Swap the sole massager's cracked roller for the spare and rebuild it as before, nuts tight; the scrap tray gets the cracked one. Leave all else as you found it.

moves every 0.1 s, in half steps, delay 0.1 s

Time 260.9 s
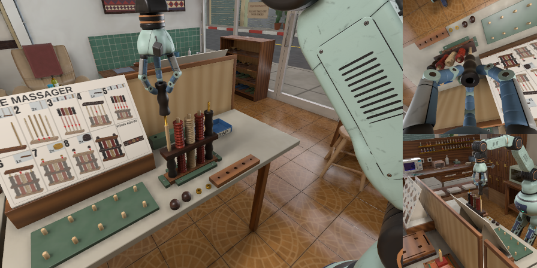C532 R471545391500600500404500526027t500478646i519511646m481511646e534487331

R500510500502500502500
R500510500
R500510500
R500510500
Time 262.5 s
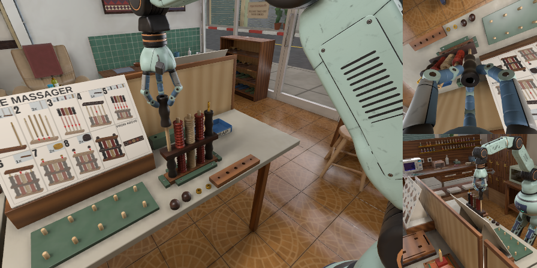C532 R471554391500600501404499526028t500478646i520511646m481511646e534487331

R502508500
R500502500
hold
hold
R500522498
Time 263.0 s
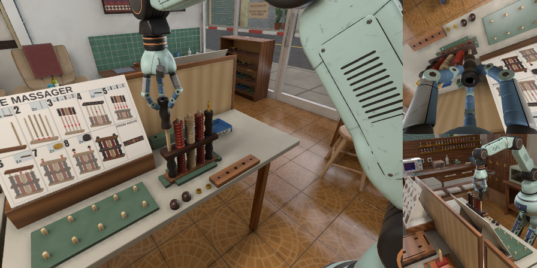C532 R471556391500600501404499526028t500478646i520511646m481511646e534487331

R500548498
R500568500
R500574500
R502564498t500510496i489494495m511493495
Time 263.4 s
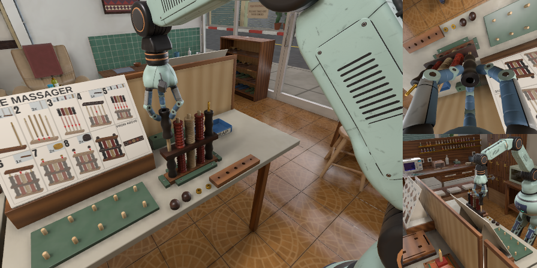C532 R471567391500600501404499526028t500478646i520511646m481511646e533487332

R502550498t500511495i488493494m512492494
R500536498t500512495i486492493m514491493
R500524498t500510496i489493495m512493495
R500514498t500503499i497498499m504498499
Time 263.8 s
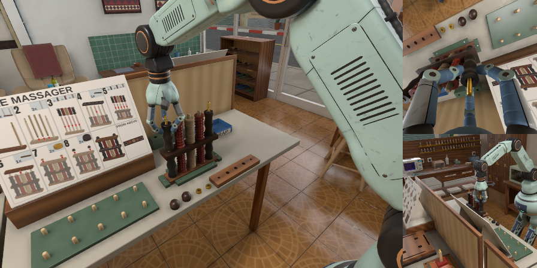C532 R471578391500600501404499526028t500478646i519511646m481511646e532489333

Rt500499500i501501500m499501500
Rt500497500i503502500m497502500
Rt500495500i504502500m497502500
R500500500t500496500
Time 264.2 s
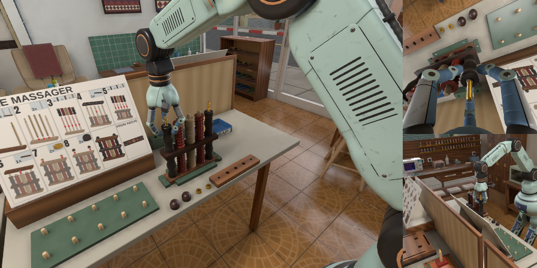C532 R471578391500600501404499526033t500476646i521512646m478512647e531490333

hold
Rm499501500
Rt500499500m498501500
Ri501501500
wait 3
R500472500
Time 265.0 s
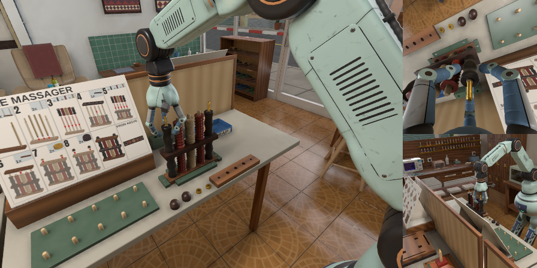C532 R471578391500600501404499526040t500472646i524514646m475514647e531490333

R500444500
R500428500
R498426502500504498500t500494500i506503500m495503499
R501436506498524498500t500482500i516509500m485509499
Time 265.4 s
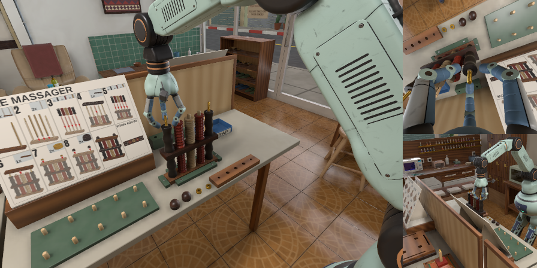C532 R471566391499600502404499527041t500472646i524514646m475514647e533487332

R502448514498542500500t500480500i517510500m483510500
R510468525500544500500t500486500
R519488535500540500500
R535498545498552498500
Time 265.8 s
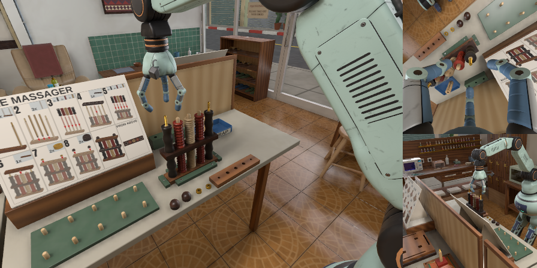C532 R472557394500600501413499549077t500453647i540523646m460523647e534488333

R548502549498562498500
R549502543500548500500
R537500529500526500500
R520498513
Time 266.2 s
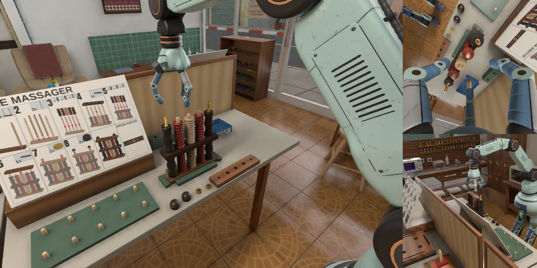C532 R482557404500600499439500579082t500451647i542525646m458524647e537489338

hold
R500500500
hold
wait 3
R523512489
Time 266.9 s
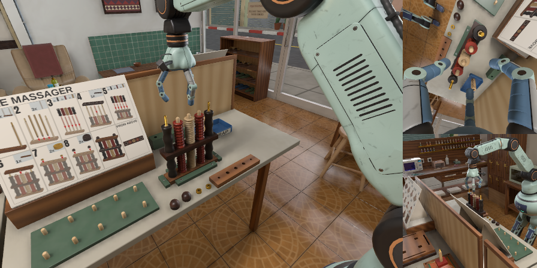C532 R484557405500600499440501580082t500451647i542525646m458524647e537489338

R549522476
R576532466
R593542462
R602548462
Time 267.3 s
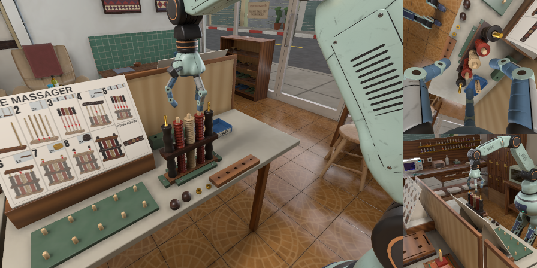C532 R496563400500600500440500580082t500451647i542525646m458524647e546480330

R600552469
R596558481
R587560497
R568564520
